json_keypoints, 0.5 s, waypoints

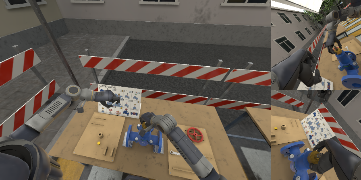R 428 1 1016, 0 0 -100, 80 61 0, 42, tips 15 18 124, 25 74 125, 6 76 125, -9 40 59, -21 40 53. L 479 202 1122, 17 -42 -89, -33 83 -45, 13, tips 18 -27 107, 17 -67 107, 6 -43 74, -10 -40 66, -22 -39 59. Base. Camera 114 15 1639, 70 12 -70, 17 -99 0
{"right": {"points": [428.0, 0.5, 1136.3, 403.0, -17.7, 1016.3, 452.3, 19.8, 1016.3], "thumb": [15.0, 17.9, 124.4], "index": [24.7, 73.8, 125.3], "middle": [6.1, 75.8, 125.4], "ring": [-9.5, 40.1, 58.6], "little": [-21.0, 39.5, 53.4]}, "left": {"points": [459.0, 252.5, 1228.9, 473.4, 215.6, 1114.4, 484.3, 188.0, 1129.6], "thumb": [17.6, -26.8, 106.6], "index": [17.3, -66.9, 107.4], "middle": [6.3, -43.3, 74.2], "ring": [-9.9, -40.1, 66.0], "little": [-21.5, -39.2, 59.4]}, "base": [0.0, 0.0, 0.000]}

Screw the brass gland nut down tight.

{"right": {"points": [429.7, 1.5, 1136.3, 407.9, 10.5, 1016.3, 451.3, -7.8, 1016.3], "thumb": [16.9, 39.7, 119.2], "index": [22.1, 62.5, 122.4], "middle": [6.0, 64.4, 122.1], "ring": [-9.5, 40.9, 57.0], "little": [-20.9, 40.2, 52.5]}, "left": {"points": [459.0, 252.4, 1229.0, 473.2, 216.2, 1114.2, 484.4, 187.8, 1129.6], "thumb": [17.6, -26.6, 106.7], "index": [16.7, -67.7, 108.3], "middle": [6.2, -43.3, 73.4], "ring": [-9.9, -40.2, 65.5], "little": [-21.1, -39.6, 58.1]}}
